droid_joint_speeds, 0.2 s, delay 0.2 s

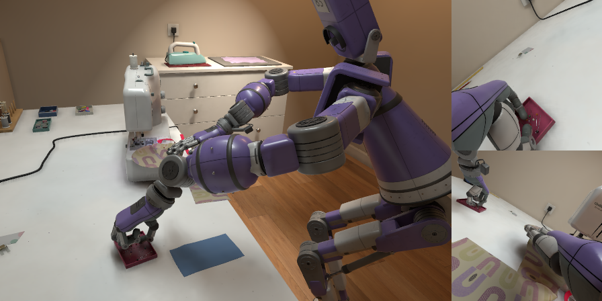R joints 117 4 -100 89 -146 41 -111, 528 235 785, 14 29 -95, 66 68 31, 29, tips 56 104 74, 27 143 96, 4 154 102, -18 145 97. L joints -44 95 59 82 63 -42 54, 501 607 744, 0 0 -100, -77 -64 0, 3, tips 17 -34 107, 18 -60 108, 6 -43 71, -10 -41 62. Torso joints 278. Camera 90 1083 1277, 34 -84 -42, -92 -40 4

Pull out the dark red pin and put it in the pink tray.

[0.00, 0.00, 0.00, 0.00, 0.00, 0.00, 0.00, 0.72, 0.000, 0.000, 0.000, 0.000, 0.000, 0.000, 0.000, 0.000, 0.000, 0.000, 0.000, 0.000, 0.08, -0.03, 0.04, 0.04, 0.02, -0.11, -0.06, 0.97, 0.000, 0.000, 0.000, 0.000, 0.000, 0.000, 0.000, -0.002, 0.007, 0.000, 0.000, 0.000, 0.000]
